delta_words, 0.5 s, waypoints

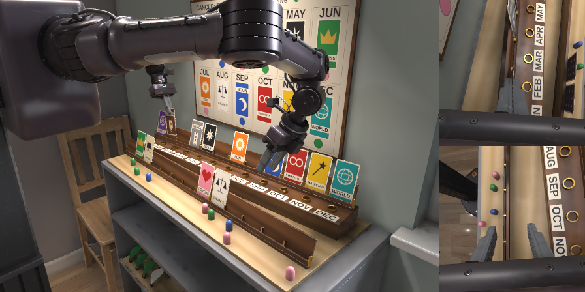R 117 353 769, -41 89 19, 70 18 69, 45. L -224 348 1357, 32 85 -42, -70 -9 -71, 0. Base. Camera 1428, -1 36 93, 100 2 0

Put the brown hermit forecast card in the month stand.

R right 0 L right 3 down 20 near 10 tipaway 4 cw 1 tipleft 4 B500500500
